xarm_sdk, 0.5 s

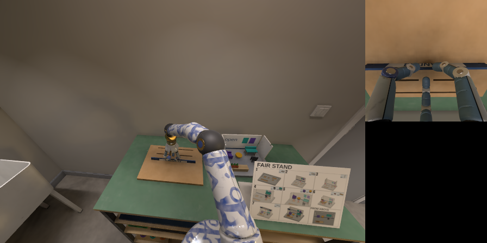R 564 281 923, 0 0 -100, 51 86 0, 31, tips 0 -23 146, 20 12 146, -20 12 146. Base. Camera 28 160 1621, 81 8 -58, 10 -100 0
arm.set_servo_cartesian([564.1, 281.0, 922.7, -180.0, -0.1, 149.5])
arm.set_gripper_position(184)
arm.move_thumb(0.0, -23.3, 146.0)
arm.move_index(20.5, 11.7, 145.8)
arm.move_middle(-20.2, 11.7, 146.2)
base.move(0.0, 0.0, 0.0)

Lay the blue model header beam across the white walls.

arm.set_servo_cartesian([562.9, 279.8, 908.0, -179.7, -0.5, 149.5])
arm.set_gripper_position(195)
arm.move_thumb(0.0, -24.1, 146.8)
arm.move_index(21.3, 12.5, 146.6)
arm.move_middle(-21.0, 12.3, 146.8)
